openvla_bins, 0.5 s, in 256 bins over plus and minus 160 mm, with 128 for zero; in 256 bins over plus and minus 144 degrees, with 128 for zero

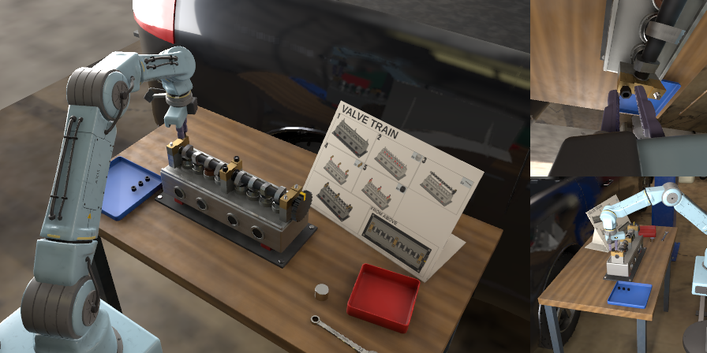R -223 -131 1459, 1 77 64, -16 64 -75, 21. Base. Camera 1030, 0 -77 -64

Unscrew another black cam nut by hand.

134 132 124 128 169 162 75 128 128 128
